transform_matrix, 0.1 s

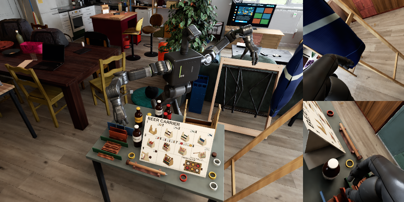R 333 -638 212, -23 22 -95, 96 -13 -26, 12, tips 15 34 125, 23 60 125, 6 61 125, -10 40 66, -21 39 59. L 336 354 460, 0 0 -100, -100 0 0, 96, tips 15 12 123, 24 -105 124, 6 -106 125, -10 -40 66, -21 -39 60. Base. Camera 1175 -856 993, -73 35 -59, 42 91 1
right matrix: 0.183 0.956 -0.228 0.333 0.967 -0.133 0.219 -0.638 0.179 -0.260 -0.949 0.212; gripper: 0.012; thumb: 0.015 0.034 0.125; index: 0.023 0.060 0.125; middle: 0.006 0.061 0.125; ring: -0.010 0.040 0.066; little: -0.021 0.039 0.059
left matrix: 0.001 -1.000 0.002 0.336 -1.000 -0.001 0.002 0.354 -0.002 -0.002 -1.000 0.460; gripper: 0.096; thumb: 0.015 0.012 0.123; index: 0.024 -0.105 0.124; middle: 0.006 -0.106 0.125; ring: -0.010 -0.040 0.066; little: -0.021 -0.039 0.060
base: 0.000 0.000 0.000

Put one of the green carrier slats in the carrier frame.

right matrix: 0.248 0.947 -0.203 0.330 0.947 -0.193 0.258 -0.649 0.205 -0.257 -0.944 0.202; middle: 0.006 0.060 0.125
left matrix: 0.001 -1.000 0.001 0.336 -1.000 -0.001 0.001 0.354 -0.001 -0.001 -1.000 0.461; index: 0.023 -0.106 0.124; ring: -0.010 -0.041 0.066; little: -0.021 -0.039 0.059
